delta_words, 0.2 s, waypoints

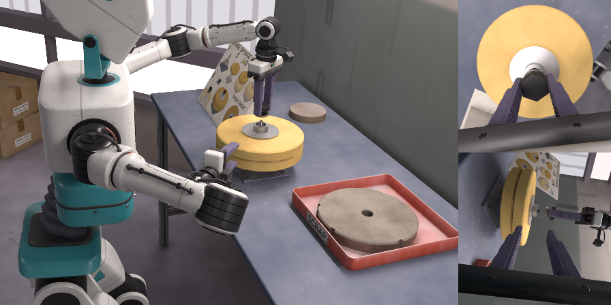R 42 734 1377, 36 9 93, 4 -100 8, 46. L 134 693 1615, 0 100 0, -59 0 -81, 44. Base. Camera 913, 2 47 88, 100 -4 0

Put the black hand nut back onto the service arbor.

R left 1 cw 1 L left 1 down 2 away 1 tipaway 0 close 10 B500500500
